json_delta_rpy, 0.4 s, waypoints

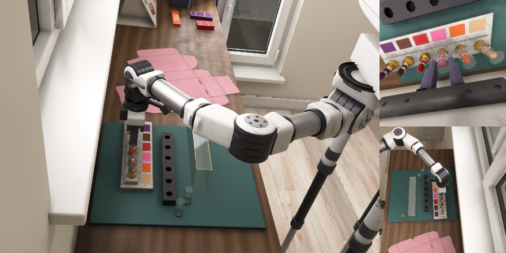R 798 -79 901, 2 0 -100, -1 100 0, 23. Base. Camera 803 848 1723, -14 -76 -63, -99 7 13

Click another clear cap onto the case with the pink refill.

{"arm": {"position": {"x": 0.2, "y": 0.1, "z": -0.9}, "rotation": {"roll": 0.2, "pitch": 0.5, "yaw": 0.0}, "grip": 0.33}}
